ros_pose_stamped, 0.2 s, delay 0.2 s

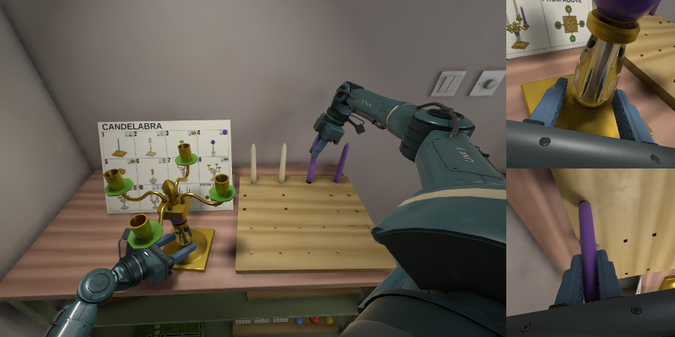R 498 -588 151, 20 28 -94, -82 57 0, 16. L 502 -107 44, 28 -90 -33, -96 -29 0, 54. Base. Head -35 37. Camera 99 -50 566, 65 -46 -61, -58 -81 0
right_pose: {position: {x: 0.4976, y: -0.5880, z: 0.1507}, orientation: {x: -0.459, y: 0.871, z: 0.080, w: 0.154}}
right_gripper: {position: 0.0162}
left_pose: {position: {x: 0.5018, y: -0.1073, z: 0.0440}, orientation: {x: 0.654, y: -0.486, z: 0.467, w: 0.344}}
left_gripper: {position: 0.0544}
base: {forward: 0.0000, left: 0.0000, turn_left: 0.000}
head: {pan: -0.619, tilt: 0.651}

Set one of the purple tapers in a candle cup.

right_pose: {position: {x: 0.4986, y: -0.5881, z: 0.1573}, orientation: {x: -0.459, y: 0.871, z: 0.080, w: 0.154}}
right_gripper: {position: 0.0001}
left_pose: {position: {x: 0.5012, y: -0.1062, z: 0.0384}, orientation: {x: 0.658, y: -0.488, z: 0.461, w: 0.342}}
left_gripper: {position: 0.0542}
base: {forward: 0.0000, left: 0.0001, turn_left: 0.000}
